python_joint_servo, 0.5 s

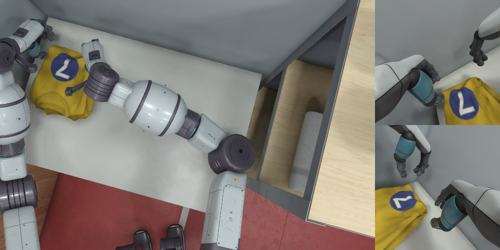R joints 95 24 -63 89 39 -77 55, 881 15 951, 4 12 -99, 100 5 4, 41, tips 21 28 153, 30 89 155, 6 89 154. L joints 85 14 -18 69 34 -85 -8, 966 173 969, -2 -1 -100, -92 40 1, 40, tips 22 -27 153, 30 -88 154, 6 -89 154. Torso joints 422. Base. Camera 526 -243 2134, 8 -2 -100, -16 -99 0
right.servo_j([1.656, 0.420, -1.092, 1.554, 0.686, -1.342, 0.958])
right.gripper.move(0.041)
right.move_thumb(0.021, 0.028, 0.153)
right.move_index(0.030, 0.089, 0.155)
right.move_middle(0.006, 0.089, 0.154)
left.servo_j([1.485, 0.246, -0.322, 1.210, 0.586, -1.485, -0.144])
left.gripper.move(0.040)
left.move_thumb(0.022, -0.027, 0.153)
left.move_index(0.030, -0.088, 0.154)
left.move_middle(0.006, -0.089, 0.154)
torso.move(0.422)
base.move(0.000, 0.000, 0.000)

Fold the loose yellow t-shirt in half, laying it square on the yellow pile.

right.servo_j([1.641, 0.527, -1.101, 1.721, 0.688, -1.364, 0.938])
right.gripper.move(0.040)
right.move_thumb(0.021, 0.027, 0.153)
right.move_index(0.030, 0.089, 0.154)
right.move_middle(0.006, 0.088, 0.154)
left.servo_j([1.436, 0.276, -0.300, 1.370, 0.589, -1.540, -0.089])
left.gripper.move(0.041)
left.move_thumb(0.021, -0.027, 0.153)
left.move_middle(0.006, -0.089, 0.155)
